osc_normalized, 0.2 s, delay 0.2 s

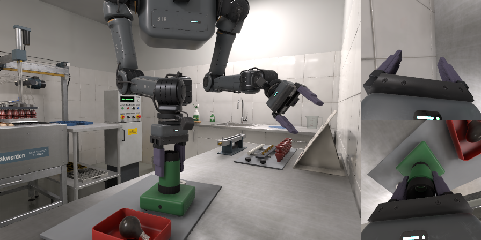R 383 -78 108, 0 0 -100, 52 -86 0, 58. L 415 301 254, 81 11 -58, -54 -26 -80, 94. Base. Camera 957 -158 282, -98 18 -7, 18 98 1

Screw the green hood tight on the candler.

[0.000, 0.000, 0.000, 0.000, 0.001, -0.055, -0.02, 0.000, 0.000, 0.000, 0.000, 0.000, 0.000, -1.00, 0.000, 0.000, 0.000]
